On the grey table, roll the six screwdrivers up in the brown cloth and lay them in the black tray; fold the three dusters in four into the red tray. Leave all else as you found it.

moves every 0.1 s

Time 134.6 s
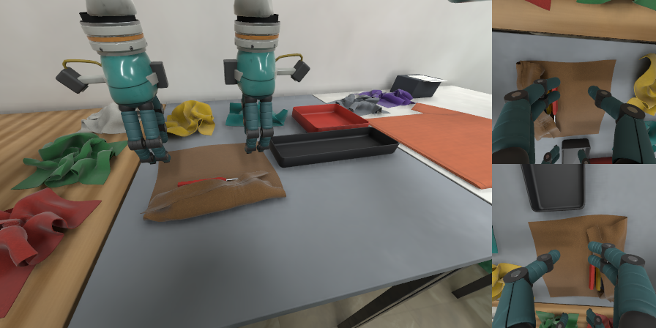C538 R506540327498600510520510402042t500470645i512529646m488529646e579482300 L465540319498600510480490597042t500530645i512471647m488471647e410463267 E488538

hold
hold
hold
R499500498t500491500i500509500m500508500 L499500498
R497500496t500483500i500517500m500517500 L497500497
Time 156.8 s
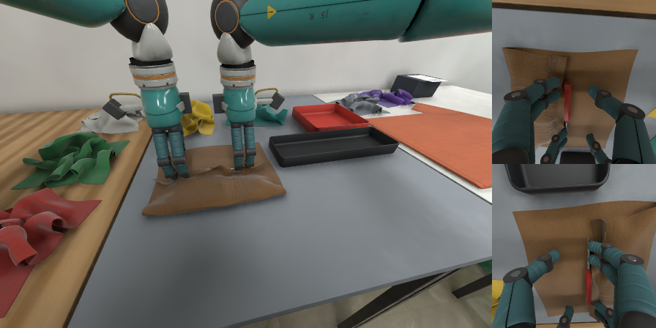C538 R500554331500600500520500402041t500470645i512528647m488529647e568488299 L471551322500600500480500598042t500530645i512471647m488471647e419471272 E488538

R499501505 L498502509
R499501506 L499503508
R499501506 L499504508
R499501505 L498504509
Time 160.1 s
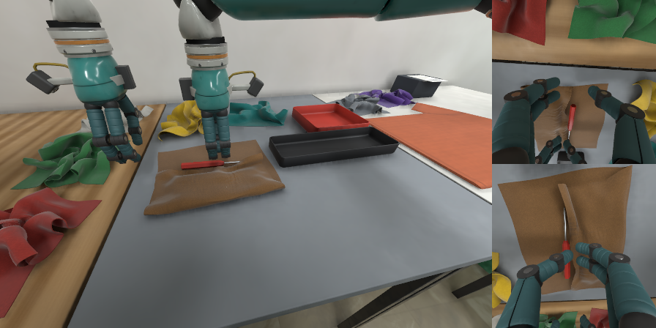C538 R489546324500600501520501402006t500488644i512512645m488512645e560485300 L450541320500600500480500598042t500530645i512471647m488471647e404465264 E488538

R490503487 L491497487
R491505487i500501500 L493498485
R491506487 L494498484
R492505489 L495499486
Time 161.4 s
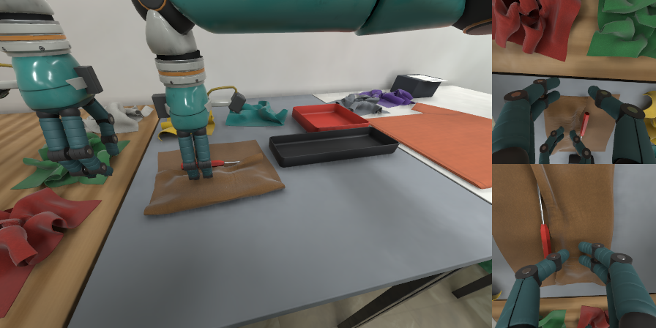C538 R483549315500600501520500402013t500484646i512515646m488514647e556488299 L446540310500600500480500598042t500530645i512471647m488471647e396462257 E488538

R500506500
R500507500
R500506500
hold
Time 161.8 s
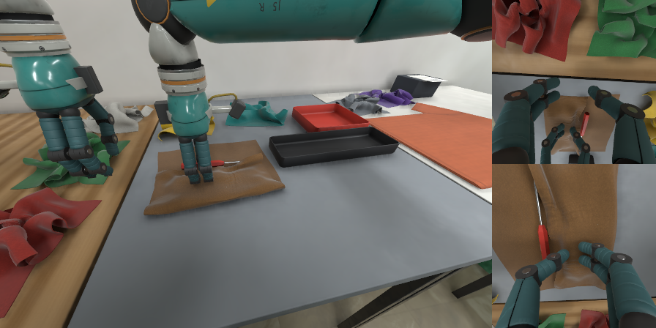C538 R482552315500600500520500402013t500484646i512515646m488514647e555489298 L446540310500600500480500598042t500530645i512471647m488471647e396462257 E488538

hold
hold
R501501497m500501500
R502501494
R502501492
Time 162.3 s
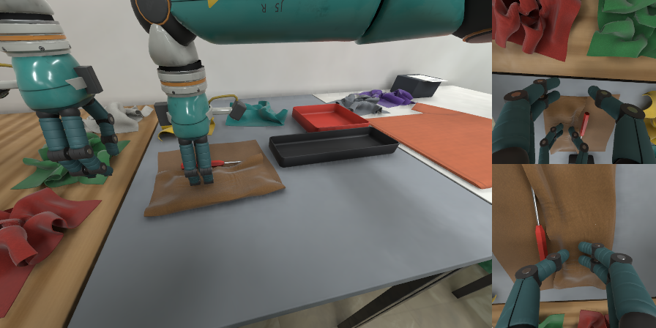C538 R483552314500600500520500402013t500484646i512515646m488514646e556489298 L446540310500600500480500598042t500530645i512471647m488471647e396462257 E488538

R502501492
R502500492m500502501
R501500492
R501501493
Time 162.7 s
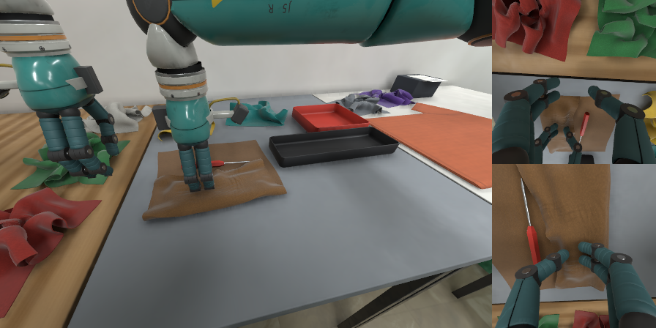C538 R484552310500600501520501402013t500484646i512514646m488515647e557490298 L446540310500600500480500598042t500530645i512471647m488471647e396462257 E488538

R502501492
R502501492t500500499
R502501492
R502501492
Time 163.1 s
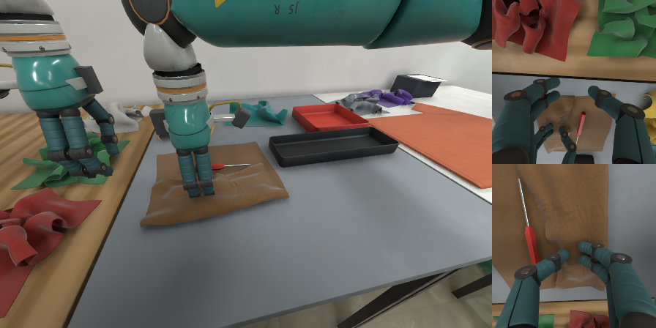C538 R484552307500600501520501402014t500484645i512514646m488514647e559490298 L446540310500600500480500598042t500530645i512471647m488471647e396462257 E488538

R502500492
R501500492m500503500
R501501492
R502501492
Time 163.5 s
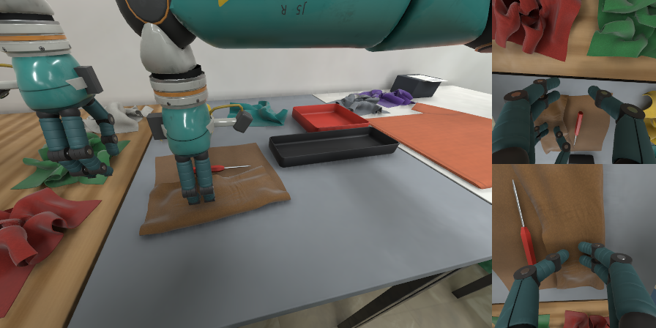C538 R485552304500600501520501402014t500484645i512514646m488515646e560491298 L446540310500600500480500598042t500530645i512471647m488471647e396462257 E488538

R502500493m500501500
R501500493t500503499i500498499m500497499
R501500493t500507498i500495498m500494498
R502500492t500509497i500493498m500492498
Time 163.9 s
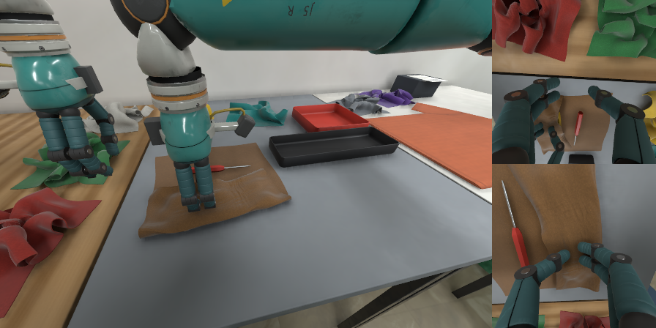C538 R486552301500600501520500402012t500485644i512514646m488515646e560492298 L446540310500600500480500598042t500530645i512471647m488471647e396462257 E488538

R502500493
R501500496t500494503i500505502m500504502
Rt500492503
Ri500506502
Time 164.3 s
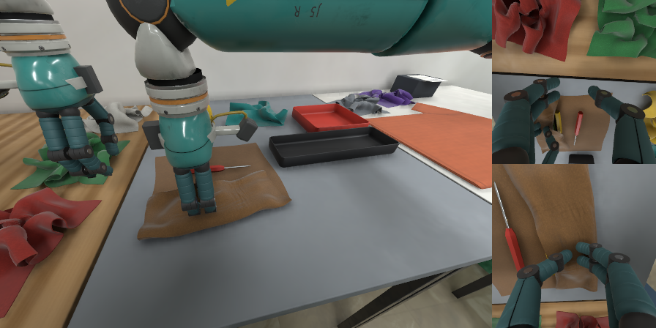C538 R486552298500600501520501402009t500487645i512513646m488513646e561492298 L446540310500600500480500598042t500530645i512471647m488471647e396462257 E488538

hold
hold
hold
hold
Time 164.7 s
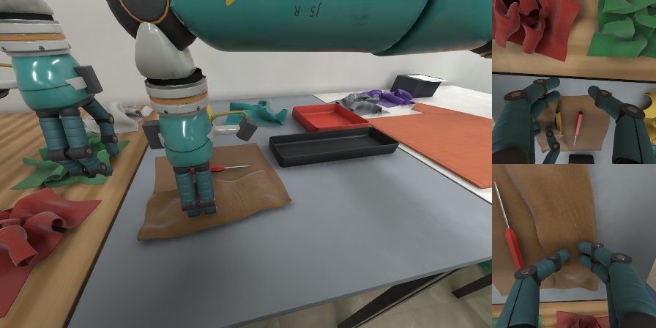C538 R486552298500600500520500402013t500484645i512514646m488514646e561492298 L446540310500600500480500598042t500530645i512471647m488471647e396462257 E488538

hold
Ri500502501m500502501
hold
R500496500
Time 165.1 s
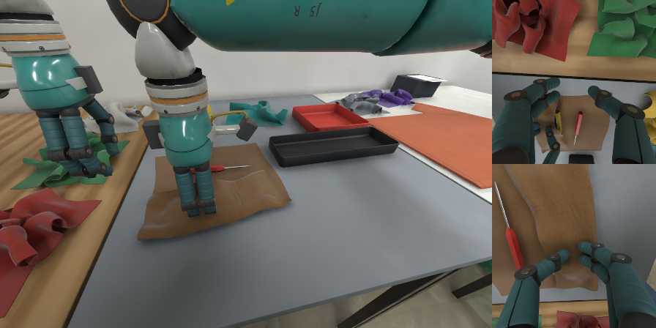C538 R486552298500600500520500402013t500484645i512515647m488514647e561492298 L446540310500600500480500598042t500530645i512471647m488471647e396462257 E488538

R500490501
R499486502
R500486501i500499499m500500499
R500490500
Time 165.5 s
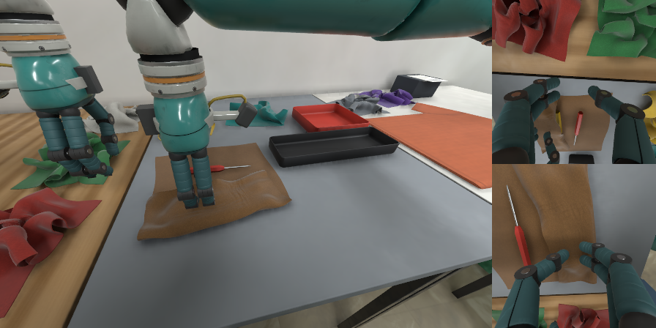C538 R486547299500600501520500402015t500484645i512516647m488516647e561489299 L446540310500600500480500598042t500530645i512471647m488471647e396462257 E488538

hold
hold
hold
R500500501499500500500t500493500i500507500m500506500
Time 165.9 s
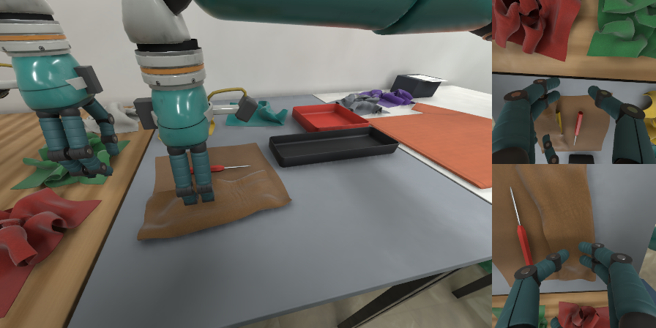C538 R486545299500600500520500402014t500484645i512515646m488515646e561489299 L446540310500600500480500598042t500530645i512471647m488471647e396462257 E488538

R500500503t500485500i500515500m500514500
R500501503499500500500t500478500i500523500m500522500
R499501503t500475500i500526500m500526500
R499501503499499500500t500473500i500528500m500528500
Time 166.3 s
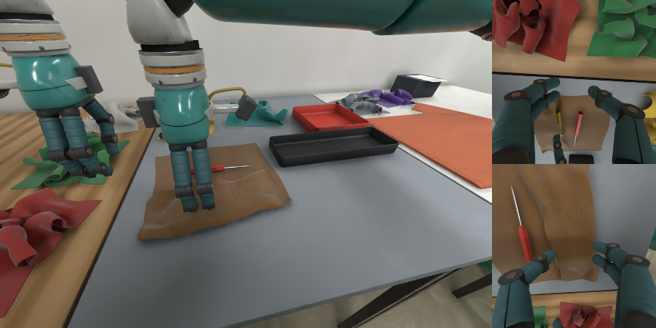C538 R486546300500600499520499402064t500458646i512540647m488540647e561489299 L446540310500600500480500598042t500530645i512471647m488471647e396462257 E488538

R499500503t500473500i500528500m500528500
R500500503499500500500t500472499i500523500m500523500
R500500503t500482500i500517500m500517500
R500501503499500500500t500489500i500510500m500510500
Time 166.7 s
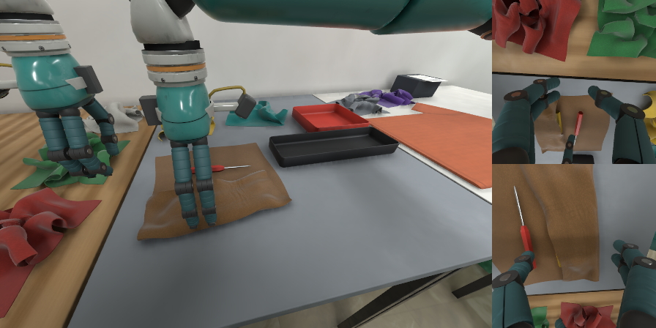C538 R486546301500600497521497402123t500428646i512568647m488568647e560489299 L446540310500600500480500598042t500530645i512471647m488471647e396462257 E488538

R499501503t500496500i500508499m500508499
R499500503499500500500t500497500
R500500503t500499500i500502500m500502500
R500500503499500499500
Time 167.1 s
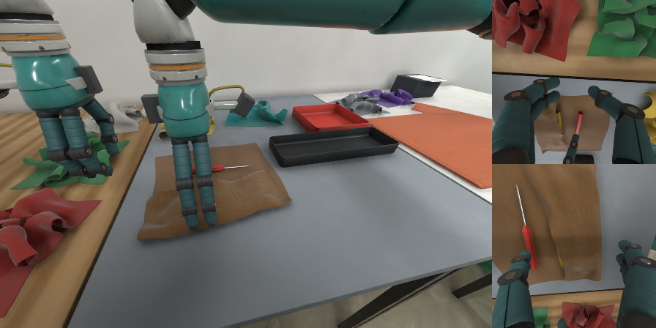C538 R486546303501600496521496402126t500425646i512574646m488574646e560488299 L446540310500600500480500598042t500530645i512471647m488471647e396462257 E488538

R500501503
R499501503
R500501503499500500500
R500500503
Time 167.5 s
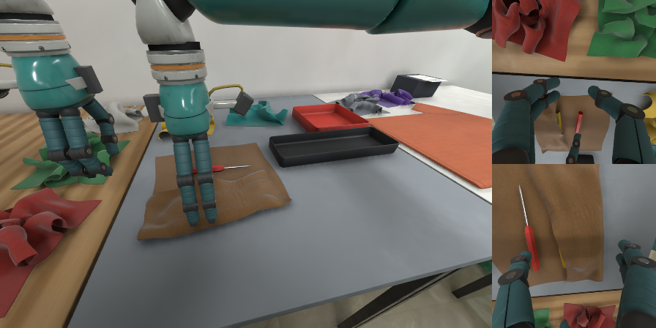C538 R485546304501600495521495402126t500425646i512574647m488574647e559488299 L446540310500600500480500598042t500530645i512471647m488471647e396462257 E488538

R500500503499499500500
R499500503
R499500503499500500500
R499501502
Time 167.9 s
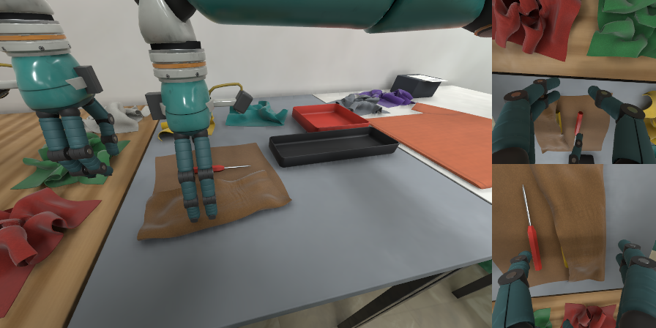C538 R485546305501600493521493403126t500425646i512574647m488574647e559488299 L446540310500600500480500598042t500530645i512471647m488471647e396462257 E488538

R500501502499500500500
R500501503
R500500503499500500500
R499500503
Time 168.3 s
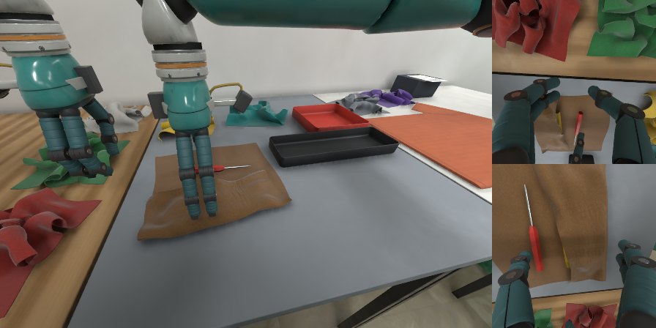C538 R485546306501600492521492403126t500425646i512574647m488574647e558488299 L446540310500600500480500598042t500530645i512471647m488471647e396462257 E488538

R499500503499500499500
R500501503
R500501503499500500500
R500501503
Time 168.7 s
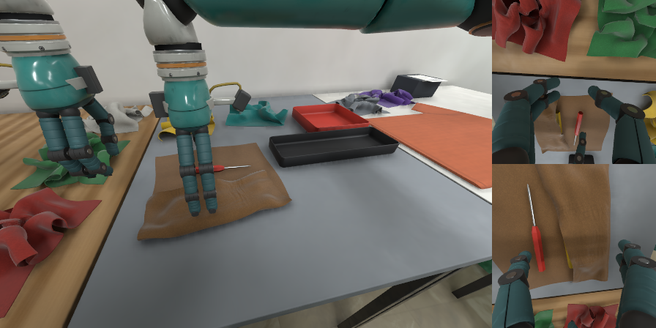C538 R485547308502600491521490403126t500425646i512574647m488574647e557488299 L446540310500600500480500598042t500530645i512471647m488471647e396462257 E488538

R500500503499500500500
R500500503
R499500503
R499500503499500500500
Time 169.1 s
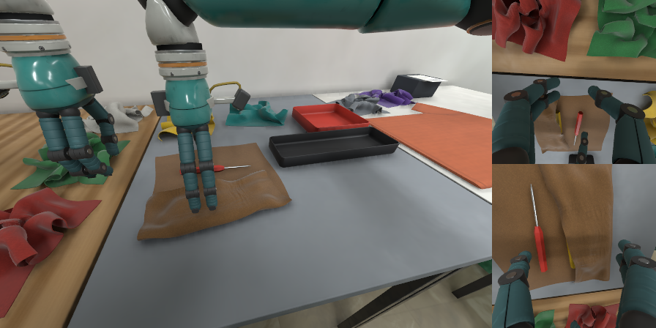C538 R485547309502599490521489403126t500425646i512574647m488574647e557488299 L446540310500600500480500598042t500530645i512471647m488471647e396462257 E488538

R500500503
R500501503499499500500
R499501503
hold
